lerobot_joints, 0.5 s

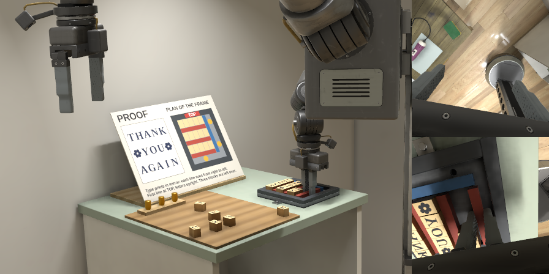R joints 54 81 -118 119 -31 -31 -126, 205 -477 30, 1 0 -100, -84 54 -1, 13. L joints -27 134 24 104 -68 34 131, 461 469 457, 0 0 -100, 0 -100 0, 110. Torso joints 907. Camera -31 1496 621, 26 -94 -21, -97 -26 -4
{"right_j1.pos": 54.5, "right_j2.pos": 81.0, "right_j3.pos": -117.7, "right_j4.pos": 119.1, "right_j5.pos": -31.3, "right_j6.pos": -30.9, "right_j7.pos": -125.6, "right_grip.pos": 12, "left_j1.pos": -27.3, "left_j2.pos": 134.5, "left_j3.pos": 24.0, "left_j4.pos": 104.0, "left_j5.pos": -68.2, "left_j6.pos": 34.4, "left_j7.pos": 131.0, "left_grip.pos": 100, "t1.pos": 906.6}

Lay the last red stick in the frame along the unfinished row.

{"right_j1.pos": 54.3, "right_j2.pos": 80.9, "right_j3.pos": -117.7, "right_j4.pos": 119.0, "right_j5.pos": -31.1, "right_j6.pos": -30.9, "right_j7.pos": -126.1, "right_grip.pos": 25, "left_j1.pos": -27.3, "left_j2.pos": 134.5, "left_j3.pos": 24.0, "left_j4.pos": 104.0, "left_j5.pos": -68.2, "left_j6.pos": 34.4, "left_j7.pos": 131.0, "left_grip.pos": 100, "t1.pos": 906.5}
